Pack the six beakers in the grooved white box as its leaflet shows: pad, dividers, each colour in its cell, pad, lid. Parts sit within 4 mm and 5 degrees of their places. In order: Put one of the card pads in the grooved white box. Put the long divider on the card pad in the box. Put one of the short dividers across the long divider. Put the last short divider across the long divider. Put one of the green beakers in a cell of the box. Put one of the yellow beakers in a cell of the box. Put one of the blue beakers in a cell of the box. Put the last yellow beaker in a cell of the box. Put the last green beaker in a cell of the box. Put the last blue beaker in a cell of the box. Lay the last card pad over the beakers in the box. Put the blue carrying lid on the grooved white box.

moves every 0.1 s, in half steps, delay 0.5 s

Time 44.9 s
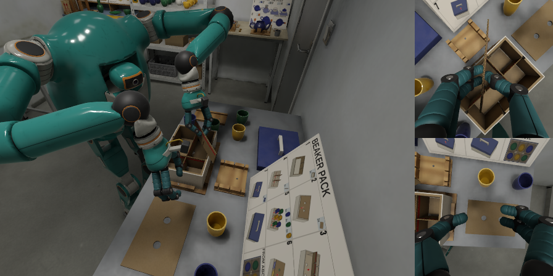C542 R484613333536592487489490401053t500464633i512535634m488535634e391572323 L496617392525591466417503445000t500508645i512493646m488493646e515549478

L477510519497464492500
L477512519497464492500
L477512519496466491500
L477516518494466490500e477506457
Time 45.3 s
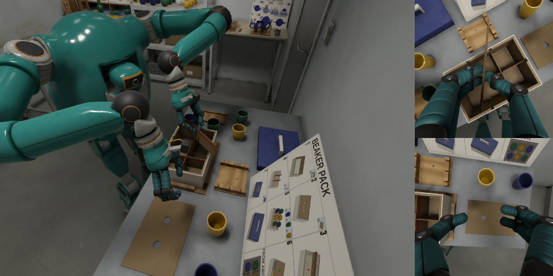C542 R484613333536592487489490401053t500464633i512535634m488535634e391572323 L490617396538589475435506424000t500508645i512493646m488493646e512548469

L478518516495466488500
L483520511497470489500
L489518508496476491500
L495512504497486496500
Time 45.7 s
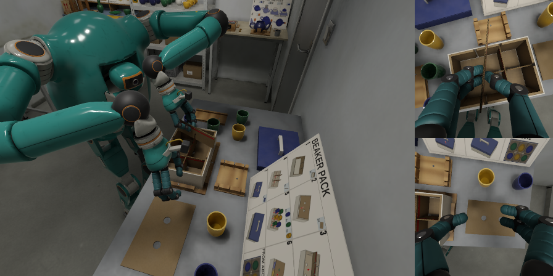C542 R484613333536592487489490401053t500464633i512535634m488535634e391572323 L486619401549586484458507410000t500508645i512493646m488493646e509550461

hold
L500500500500500500500
hold
hold
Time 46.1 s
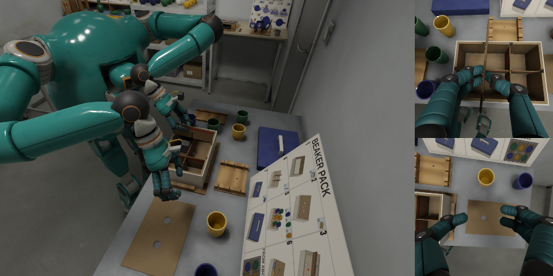C542 R484613333536592487489490401053t500464633i512535634m488535634e391572323 L482623404558581493479506402000t500508645i512493646m488493646e504552453

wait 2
L501502503501500507500
L501504503501502512500
L503508504500502509500
L502512501
L504514500
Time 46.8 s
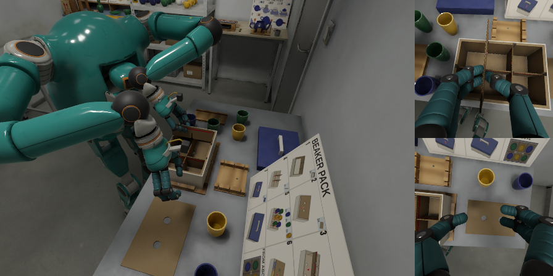C542 R484613333536592487489490401053t500464633i512535634m488535634e391572323 L482624404558581494481506402000t500508645i512493646m488493646e504553452

L507514499
L504514500499500497500
L498516499498500495500i500509496m500507497
L493522501499500493500
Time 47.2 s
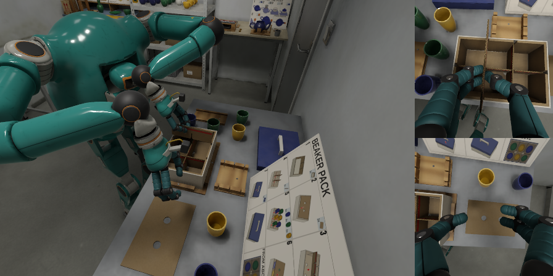C542 R484613333536592487489490401053t500464633i512535634m488535634e391572323 L482625405553584493480505402000t500508645i512493646m488493646e506554455

L493530501499500493500
L497540501498500495500
L499546502
L500546500
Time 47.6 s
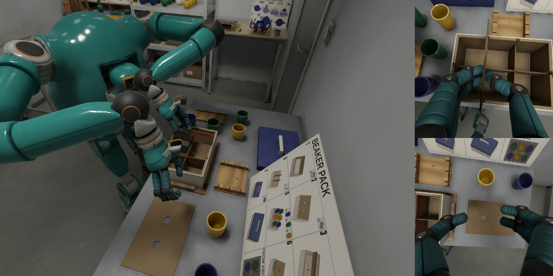C542 R484613333536592487489490401053t500464633i512535634m488535634e391572323 L483628404554584493480505402000t500508645i512493646m488493646e505556454

L500542500
L500532500
L500520500
hold
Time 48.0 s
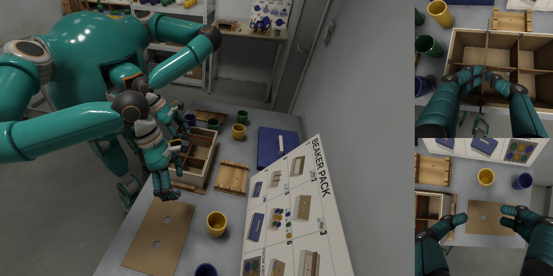C542 R484613333536592487489490401053t500464633i512535634m488535634e391572323 L482636404558581492480505402000t500508645i512493646m488493646e504562451

hold
L500500500
hold
Lt500493497i500507497m500505498
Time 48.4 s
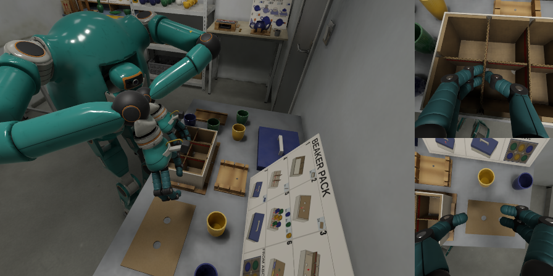C542 R484613333536592487489490401053t500464633i512535634m488535634e391572323 L482643404558581492480505402000t500508645i512493646m488493646e503566451

Lt500498499i500502499m500502499
Lt500501500i500499500m500499500
Lt500502500i500498500m500498500
Lt500503500i500497500m500497500
Lt500504500i500496500m500496500
Lt500504500i500495500m500496500
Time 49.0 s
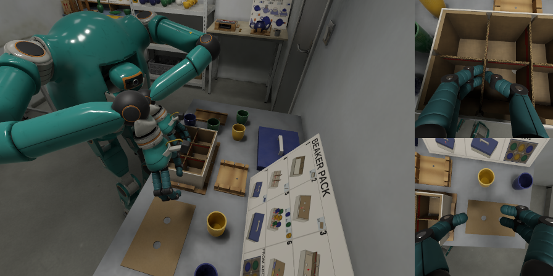C542 R484613333536592487489490401053t500464633i512535634m488535634e391572323 L482644404558581492480504402000t500508645i512493646m488493646e503567451

Lt500503500m500497500
Lt500502500m500498500
hold
hold
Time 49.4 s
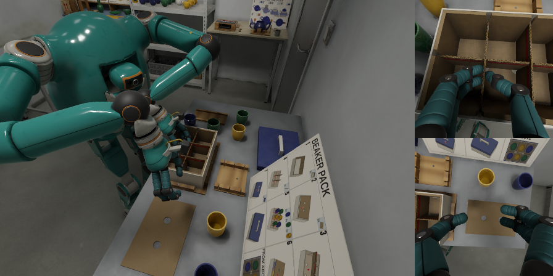C542 R484613333536592487489490401053t500464633i512535634m488535634e391572323 L482644404558581492480504402004t500511645i512490646m488490646e503567451

hold
hold
hold
L500496500
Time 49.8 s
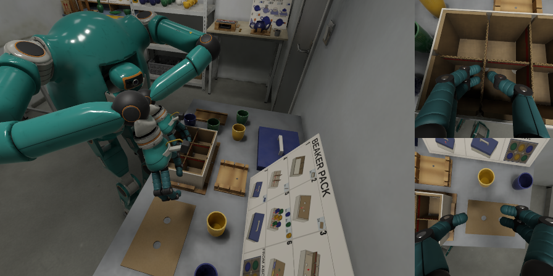C542 R484613333536592487489490401053t500464633i512535634m488535634e391572323 L482644404558581492480504402012t500515645i512486647m488486646e503567451

L500478500
L503458504
L516446522504504502500
L534444542506510505500
L550458564505516507500
L562478581507518508500
L567488588507518508500e543462630
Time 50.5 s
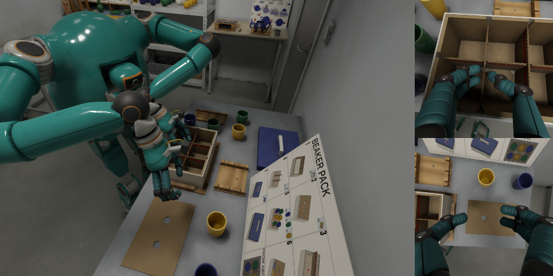C542 R484613333536592487489490401053t500464633i512535634m488535634e391572323 L482639405558581492480504402012t500515645i512486647m488486646e504564451

L570490588507520508500e531462640
L572492582507520508500e518468644
L577496578507518508500e504476644
L581500573505518507500e491480639
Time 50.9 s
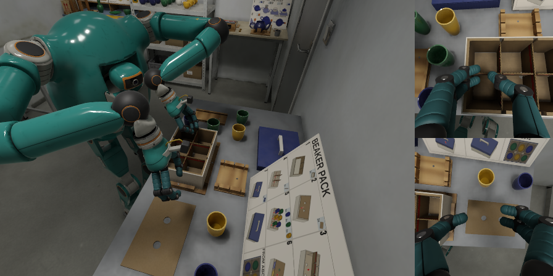C542 R484614333536592487489490401053t500464633i512535634m488535634e391572323 L492631418553584490470508405012t500515645i512486647m488486646e513554470

L587504567505520507500e480484629
L593508559505520507500e476490607
L600510551503520506500e474492586
L594518544503520506500
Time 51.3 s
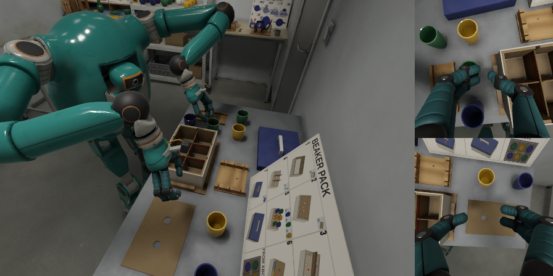C542 R484613333536592487489490401053t500464633i512535634m488535634e391572323 L508629436546588487456510411012t500515645i512486647m488486646e518547501

L587518540503518506500
L561524529503514504500
L536522517502510501500
L515514506
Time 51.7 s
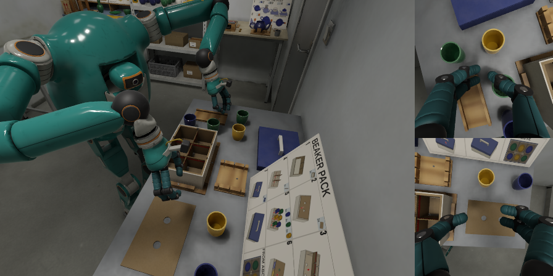C542 R484614333536592487489490401053t500464633i512535634m488535634e391573323 L528631448539591483442510419012t500515645i512486647m488486646e513545525

L504504500
hold
hold
hold
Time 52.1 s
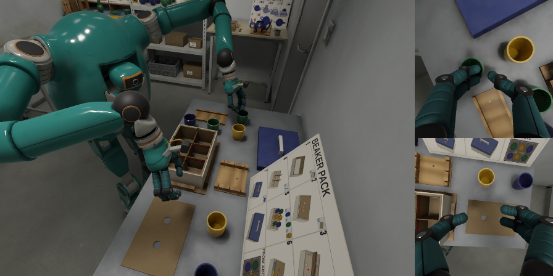C542 R484614333536592487489490401053t500464633i512535634m488535634e391572323 L542635455534592481434510426012t500515645i512486647m488486646e511546531

hold
L501518498t500502500i500498500m500498500
L502534496500502500500
L504538497t500501500i500499500
L503528499
L500516500
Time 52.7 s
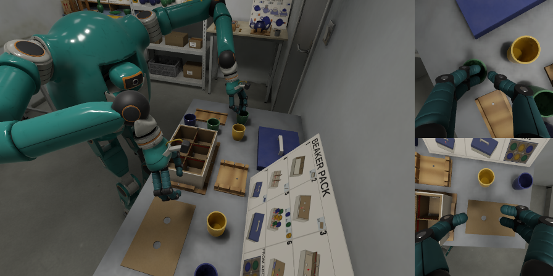C542 R484613333536592487489490401053t500464633i512535634m488535634e391572323 L543636455534592481433510426012t500515645i512486647m488486646e511546531

hold
hold
hold
Lt500495500i500505500m500504500
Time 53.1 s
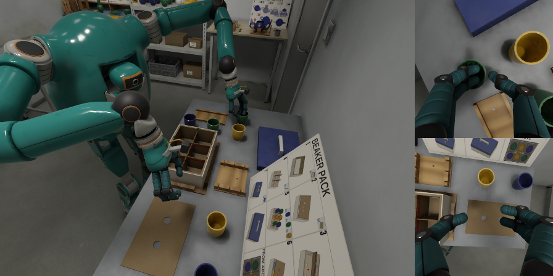C542 R484614333536592487489490401053t500464633i512535634m488535634e391572323 L543643454534592481433510427016t500517645i512484647m488484646e513550528

hold
Lt500495500i500505500m500505500
Lt500495500i500505500m500505500
Lt500495500i500505500m500505500
L500502500t500501500i500500499m500505500
L500502500t500496498i500504498m500503499
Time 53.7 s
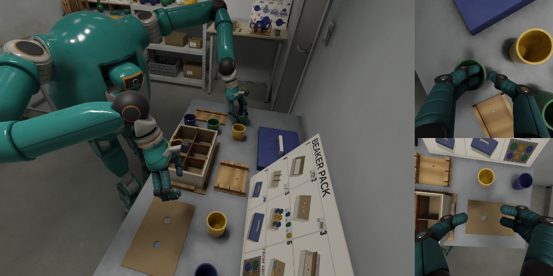C542 R484613333536592487489490401053t500464633i512535634m488535634e391572323 L543644454534592481433510427011t500514645i512486647m488486646e513550528

Lt500491496i500507497m500505497
Lt500489495i500508497m500506497
Lt500492496i500507497m500505497
hold
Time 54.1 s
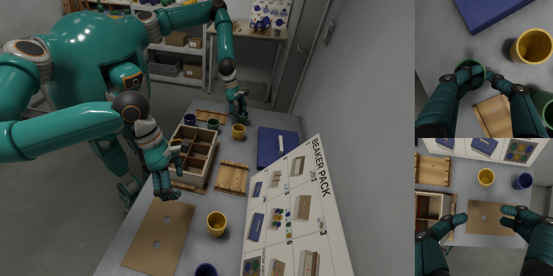C542 R484613333536592487489490401053t500464633i512535634m488535634e391572323 L543644454534592481433510427004t500511646i512490647m488490647e513550528

Lm500506497
L500488500t500492497
L500468500
L487448491t500491496e492470507
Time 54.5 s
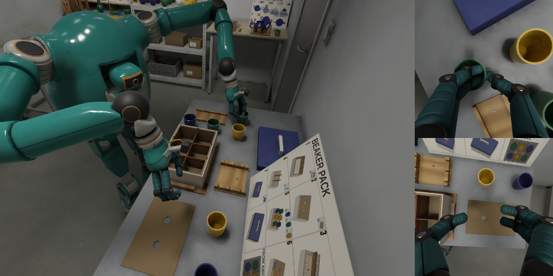C542 R484614333536592487489490401053t500464633i512535634m488535634e391572323 L543644454534592481433510427003t500510645i512490646m488491647e513550528

L460436477500504500500m500507497e492466503
L436434467500506500500t500490496i500508497m500508497e494470495
L421442457500508500500t500490495i500509496e500474482
L412456448501508503500e509480462
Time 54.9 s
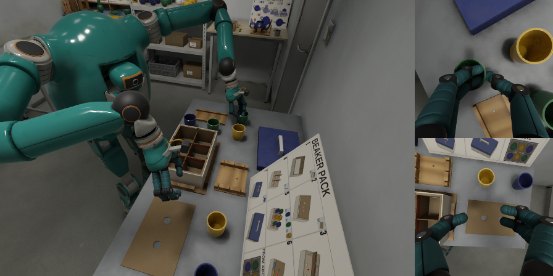C542 R484614333536592487489490401053t500464633i512535634m488535634e391572323 L543642454534592481433510427002t500510645i512491646m488490646e512549529

L415464438501508503500m500509496e514482447
L422466428500508500500t500490496i500510496e515482427
L424476420500506500500e517484410
L432482413500506500500
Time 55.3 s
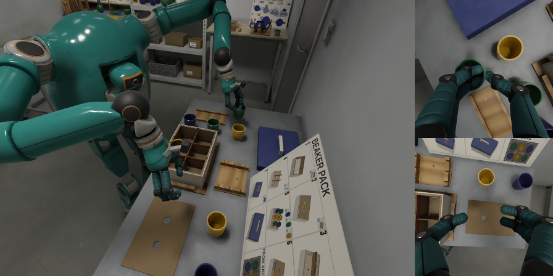C542 R484613333536592487489490401053t500464633i512535634m488535634e391572323 L533629449534592480431510429002t500509645i512490646m488490646e511542528

L438486407500508500500
L442490407499508502500
L446494413499508502500e491496399
L456500428500506500500
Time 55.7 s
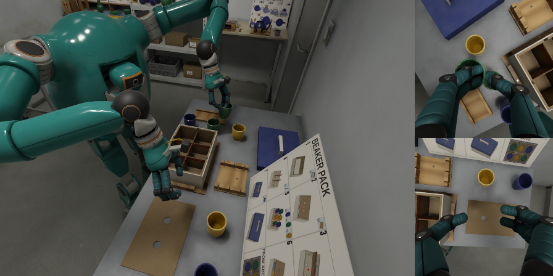C542 R484613333536592487489490401053t500464633i512535634m488535634e391572323 L515621435532592478426510433002t500509645i512490646m488490646e515539512

L471510451500504500500
L483514476
hold
hold
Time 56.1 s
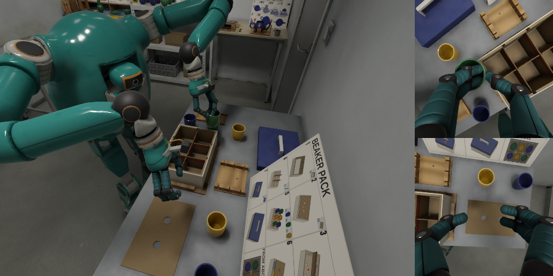C542 R484613333536592487489490401053t500464633i512535634m488535634e391572323 L501618416530592476423509437002t500509645i512490646m488490646e515538489

L500500500
hold
hold
hold
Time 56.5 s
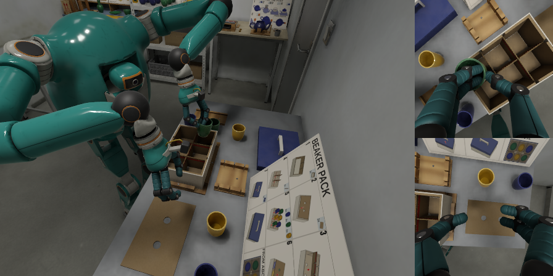C542 R484614333536592487489490401053t500464633i512535634m488535634e391572323 L495620406530592476421509439002t500509645i512490646m488490646e514539481

hold
L503518499501502498500
L505538498
L503558499501500498500
L500568500
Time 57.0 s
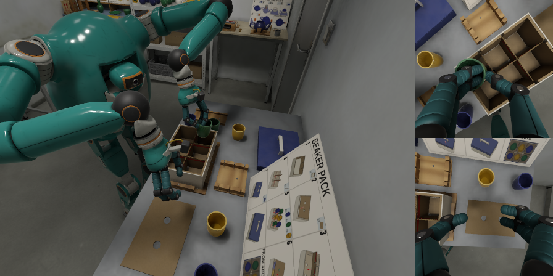C542 R484613333536592487489490401053t500464633i512535634m488535634e391572323 L495620406529592476421509439002t500509645i512490646m488490646e514539481

L499564502
L501550503e501528489
L500534500
L500522500
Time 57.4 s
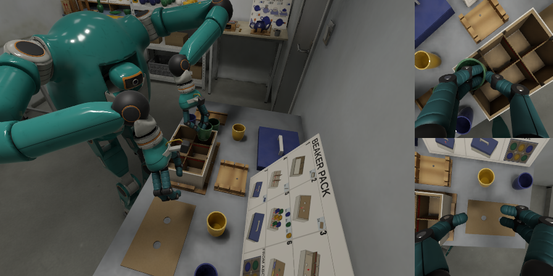C542 R484614333536592487489490401053t500464633i512535634m488535634e391572323 L496628406530592476421510439002t500509645i512490646m488490646e515544479

L500512500
hold
hold
Lt500492497i500506498m500507498
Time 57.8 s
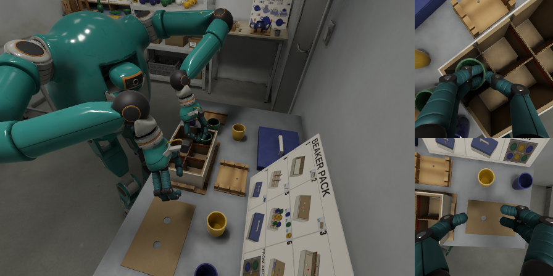C542 R484613333536592487489490401053t500464633i512535634m488535634e391572323 L496639406531592476421510439002t500509645i512490646m488490646e515551476

Lt500497499i500502499m500502499
Lt500501500i500499500m500499500
Lt500502500i500498500m500498500
Lt500503500i500497500m500497500
Lt500503500i500497500
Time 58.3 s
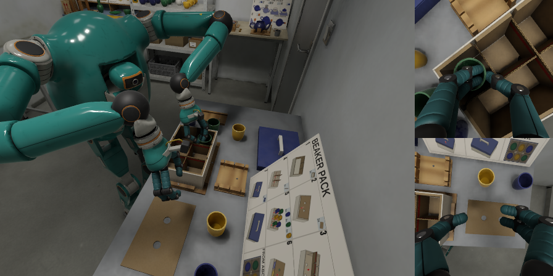C542 R484614333536592487489490401053t500464633i512535634m488535634e391572323 L496640406531592476421510439002t500510645i512491646m488490646e515552476

hold
Lt500503500
hold
L500500500
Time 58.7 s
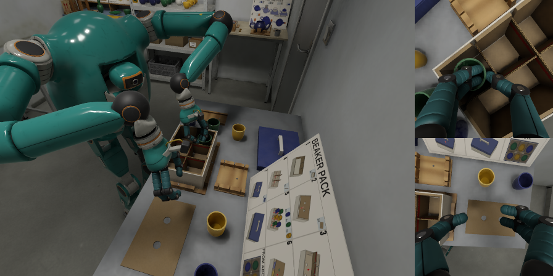C542 R484614333536592487489490401053t500464633i512535634m488535634e391572323 L496641406531592476421510439005t500511645i512489646m488488647e515553476

L500496500t500503501
L500480500
L504458502
L523442512500496500500
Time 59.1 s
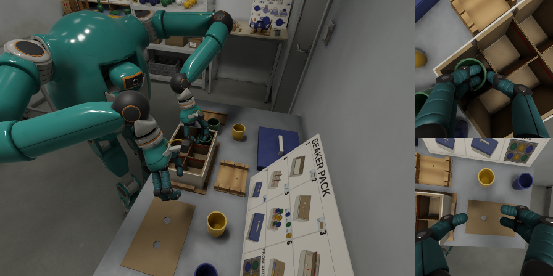C542 R484613333536592487489490401053t500464633i512535634m488535634e391572323 L496641406531592476421510439009t500513645i512487646m488487646e515553476

L546440524500492500500t500499500
L573462538500490500500m500499500
L589492546500488500500t500499500i500499500e509488570
L596510550500488500500t500501500
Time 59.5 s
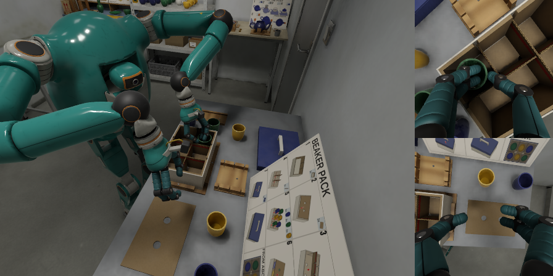C542 R484613333536592487489490401053t500464633i512535634m488535634e391572323 L496636406531592476421510440012t500515645i512487646m488487646e515550477

L596516550500488500500t500501500
L592520549500490500500
L581524544500492500500
L558526532500492500500
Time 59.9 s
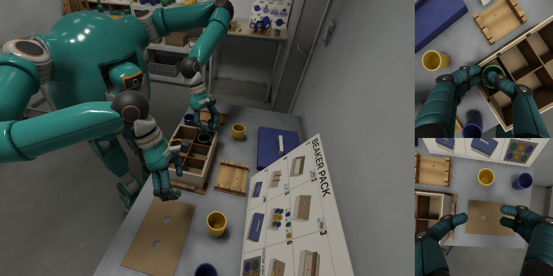C542 R484614333536592487489490401053t500464633i512535634m488535634e391572323 L511628414532592478426510434011t500515645i512486646m488486647e517544491

L534524517501494498500
L514514507
L504506502
hold
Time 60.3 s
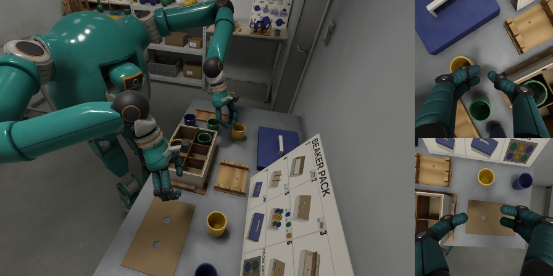C542 R484613333536592487489490401053t500464633i512535634m488535634e391572323 L531632424533592480431510428013t500516645i512486646m488486647e518547503

L500500500
hold
hold
L498518499499500502500t500501500i500499500m500498500e501504494
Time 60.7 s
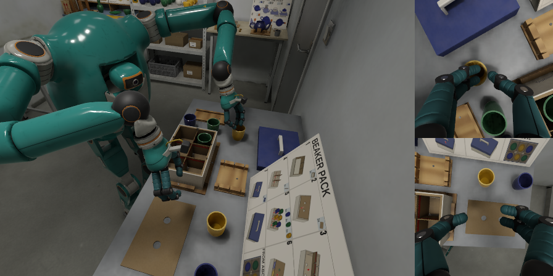C542 R484613333536592487489490401053t500464633i512535634m488535634e391572323 L535636426534592482433510427013t500516645i512486646m488486647e518549504

L499534497
L501538498i500499500m500499500
L500532500
L500518500498500499500
hold
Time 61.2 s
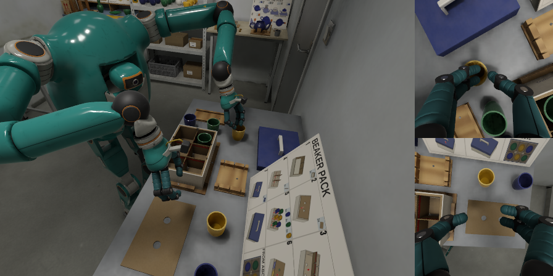C542 R484613333536592487489490401053t500464633i512535634m488535634e391572323 L535637426534592481433510427013t500516645i512486646m488485647e518549504

hold
hold
Lt500496500i500504500m500504500
Lt500495500m500505500
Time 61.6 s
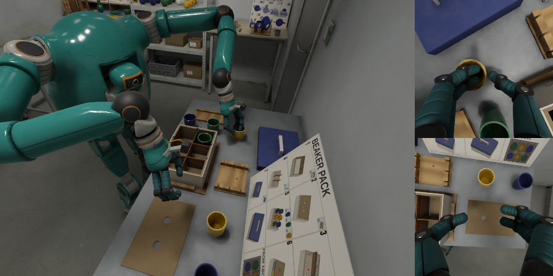C542 R484614333536592487489490401053t500464633i512535634m488535634e391572323 L535644426534592481433509427015t500516645i512485646m488484647e519553502

Lt500495500i500505500m500505500
Lt500495500i500505500m500505500
Lt500500499i500501500m500505500
Lt500499500i500501500m500501500
Lt500494498i500504498m500503498
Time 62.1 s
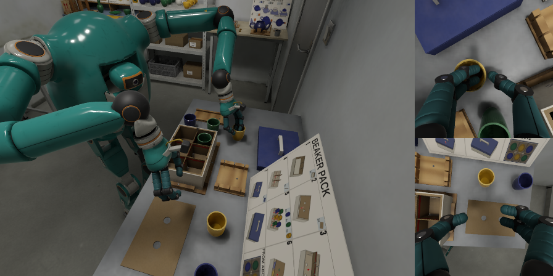C542 R484613333536592487489490401053t500464633i512535634m488535634e391572323 L535644426534592481433509427010t500514645i512487647m488487647e519553502

Lt500489496i500508497m500506497
Lt500487494i500510496m500508496
hold
L500498500m500509496
